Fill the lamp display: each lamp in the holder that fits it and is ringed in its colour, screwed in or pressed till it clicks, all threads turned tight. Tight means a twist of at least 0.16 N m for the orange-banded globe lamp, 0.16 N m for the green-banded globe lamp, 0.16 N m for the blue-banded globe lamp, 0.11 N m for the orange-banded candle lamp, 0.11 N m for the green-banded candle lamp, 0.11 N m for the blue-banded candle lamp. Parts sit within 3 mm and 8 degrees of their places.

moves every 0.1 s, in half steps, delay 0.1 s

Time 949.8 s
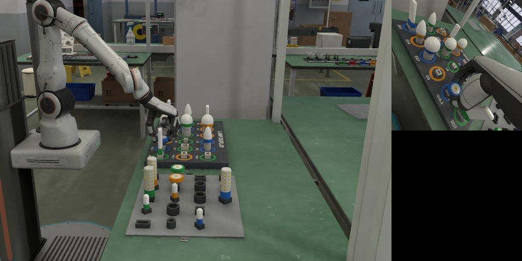C519 R467651656500600500587500550040t521533677i534594678m509595677r486561580l469559572e360527658

hold
R498498498t502529492i498485496m500488496
R498500500500500502500t501510498i499495499m500496499
Rt500499500i500501500m500501500
Rt500499500i500501500m500501500
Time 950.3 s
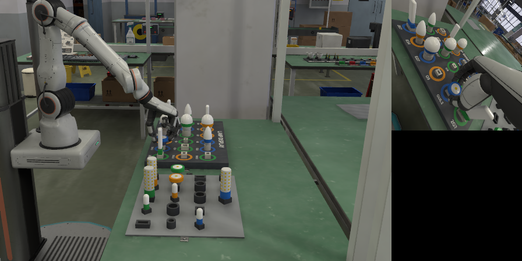C519 R467651656500600500587500550042t521532677i534595678m509595677r486561580l469559572e360526658

Rt500499500i500502500m500502500
Rt500498500i500502500m500502500
Rt500495500i500506500m500505500r500499502l500499502
R500500498t500496500i500507500m500507500r500500505l500500504
Rt500499500r500497508l500499505
Rt500501500m500502501r500498504l502496506
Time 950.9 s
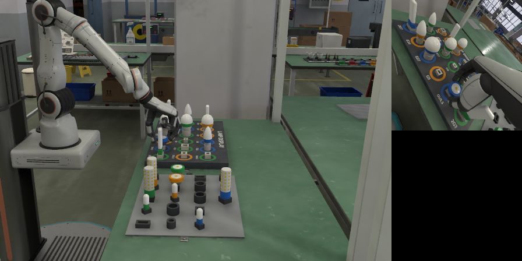C519 R467652656499600500587500550054t521527677i534602678m509602677r486561582l469559575e361526658

R500488500t500499500i500503500m500503501r500496506l501497506
R500466500r500498505l501499505
R500436500l500500503
R500414498r500500503l501500502
R500402488500504500500r500501502
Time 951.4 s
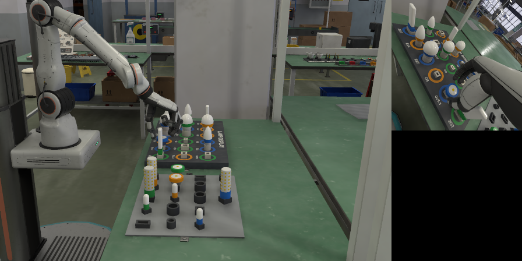C519 R467645656500600500587500550059t521526677i534607678m509607678r486556591l469556583e356526659

R506402469500512502500
R511424446500520502500
R518456425500528502500
R521486413500536502500
R520510411500536500500
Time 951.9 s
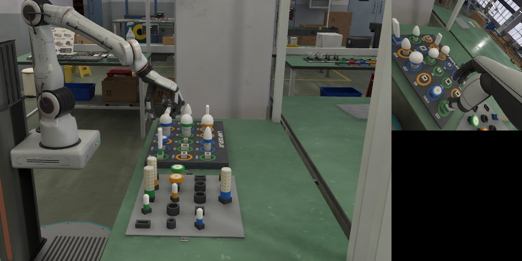C519 R470623646500600500593500537060t521526677i534607678m509607678r486557593l470555584e349527662

R520524409498536500500
R522530406498538500500
R522532408498536500500
R520532409496536501500
R520532409496538499500
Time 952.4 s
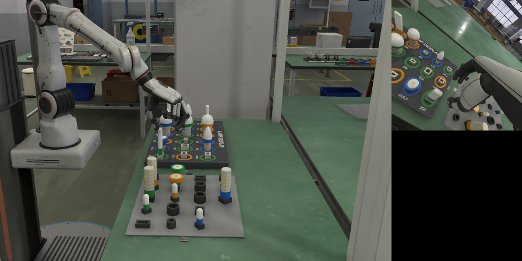C519 R476630619499600502600501500060t521526677i534607678m509607678r486557593l470555584e361526657

R518532409496536499500
R518534407496536499500
R520534409496536499500
R520536409496538499500
R520536411498538500500
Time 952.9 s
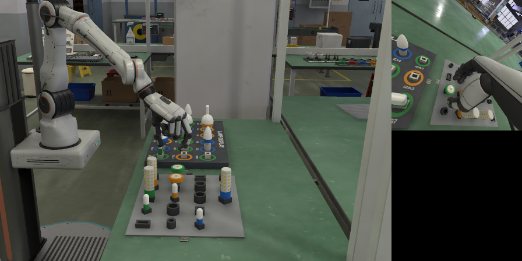C519 R481638597499600501595501470060t521526677i534607678m509607678r486557593l470555584e370528651

R519538415498534500500
R518542423496530499500
R512542442496524499500
R506538467496514499500
R502524486496506499500
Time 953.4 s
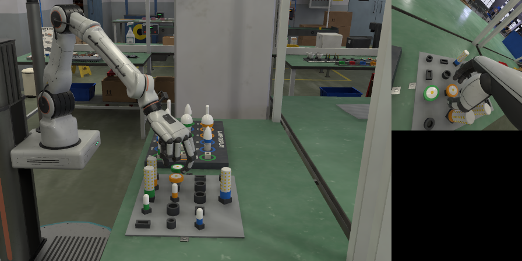C519 R486649576499600502583502444060t521526677i534607678m509607678r486557593l470555584e383532641

R499512496
hold
hold
hold
hold
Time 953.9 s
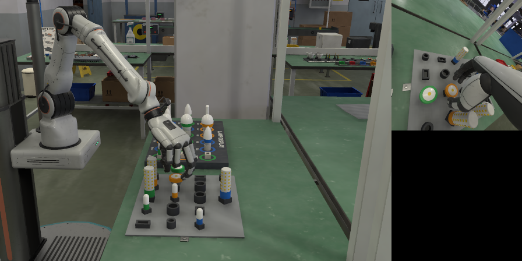C519 R487652574500600500581500441060t521526677i534607678m509607678r486557593l470555584e385533640

R498514500t500503500i500497500m500497500
R496528501t500506500i500495500m500495500
R496528503i500495500m500495500
R500514500498500500500t500505500i500495500m500495500
R500504500t500504500i500495500m500495500
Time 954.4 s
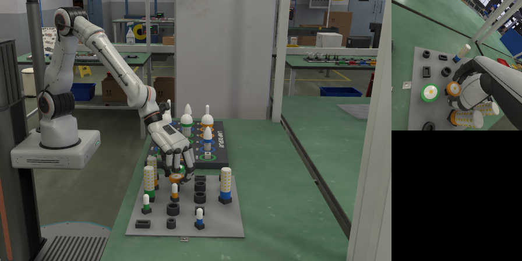C519 R487657574500600500581501441050t521531677i534602678m509602678r486557593l470555584e387533638

Rt500504500i500495500m500495500
Rt500499500i500495500m500495500
Rt500504499i499498499m500498499
Rt501511498i499497499m500497498r500500497l500500498
Rt502518497i499495499m500495498r500500496l501500496
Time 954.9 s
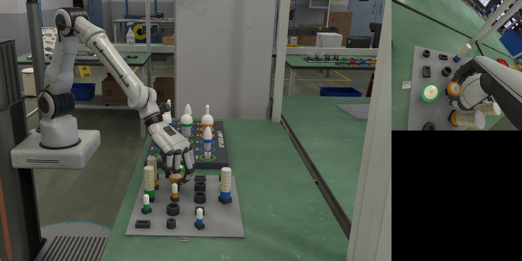C519 R487657574499600499581500442044t521532677i534597678m509597678r486557593l470555584e387534638

Rt501516497m500494498r500500496
Rt501516497i499492499m500492498r500500496l501501496
R498496500t501518496i499490498m500491497r500500496l501501496
R498482500t502523494i499488497m499488496r500501496
R499464504t502524494r500501496l500501497
